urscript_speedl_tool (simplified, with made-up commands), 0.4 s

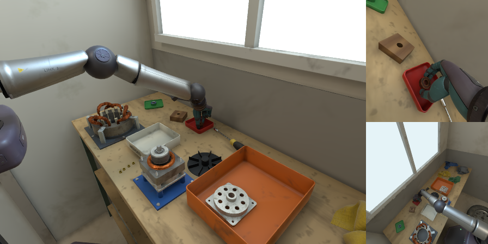R 54 521 849, 0 100 0, 32 0 95, 36, tips 15 21 124, 22 72 125, 5 71 125, -10 43 56, -22 42 51. Base. Camera 1360, -3 51 86, 100 5 0

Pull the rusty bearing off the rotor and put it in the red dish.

speedl(in_tool([0.009, 0.004, -0.060, 0.00, 0.00, 0.00]), a=5)
rq_move(151)
set_thumb([0.000, 0.000, 0.000])
set_index([0.002, 0.001, -0.003])
set_middle([0.000, 0.003, 0.000])
set_ring([0.000, 0.000, 0.000])
set_little([0.000, 0.000, 0.000])
set_base([0.000, 0.000, 0.000])
